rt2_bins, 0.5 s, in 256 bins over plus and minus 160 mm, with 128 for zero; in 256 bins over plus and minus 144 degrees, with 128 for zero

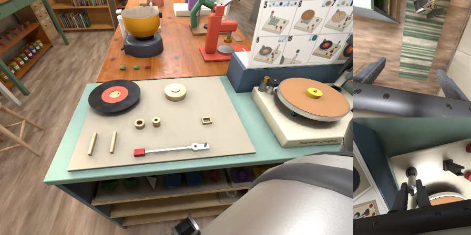R 197 -725 114, 0 0 -100, -89 45 0, 18. L 291 349 211, 0 -1 -100, -87 50 0, 110. Base. Head -32 48. Camera 107 -42 392, 57 -35 -74, -53 -85 0

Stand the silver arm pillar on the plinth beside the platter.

0 125 123 114 128 128 128 255 128 128 128 128 128 128 0 128 128 128 128 128
